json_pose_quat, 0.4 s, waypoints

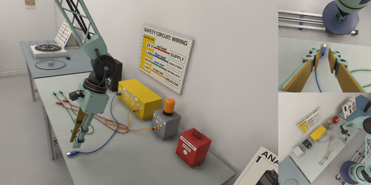R 335 -436 76, -27 19 -94, 54 84 1, 26. Base. Camera -106 -872 626, 82 34 -46, 43 -90 11
{"arm": {"position": [0.335, -0.436, 0.076], "rotation": [0.159, -0.277, -0.946, -0.052], "gripper": 0.026}, "base": [0.000, 0.000, 0.000]}

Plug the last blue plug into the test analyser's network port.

{"arm": {"position": [0.334, -0.437, 0.029], "rotation": [0.157, -0.285, -0.944, -0.048]}}
